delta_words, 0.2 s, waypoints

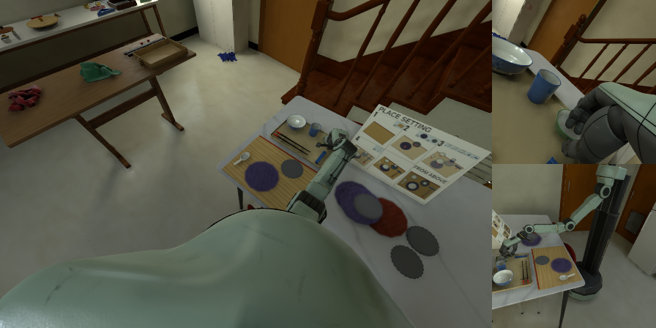R 462 769 625, 11 96 27, 39 -29 88, 20, tips 19 37 149, 31 75 150, 8 75 150, -14 49 80. Base. Camera 810, 0 84 54, 100 0 0

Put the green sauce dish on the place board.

R down 10 away 2 tipaway 0 close 1t500500500i500500500m500500500r500500500 B500500500
